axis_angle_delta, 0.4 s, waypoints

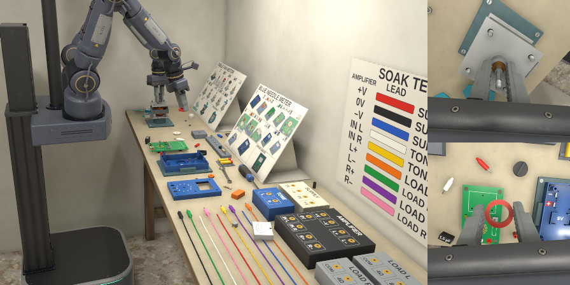R 438 -230 193, 27 3 -96, 10 -100 0, 35. L 444 175 124, 1 -1 -100, -92 -39 -1, 17. Base. Camera -75 -1843 646, 35 87 -34, 93 -36 3

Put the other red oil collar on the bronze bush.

right position: 0.0 0.8 0.0; rotation: 0.02 0.14 0.99 0.3; gripper: 0.1
left position: -0.1 0.0 0.8; rotation: 0.25 0.95 0.20 0.4; gripper: 3.0
base: 0.0 0.0 0.0
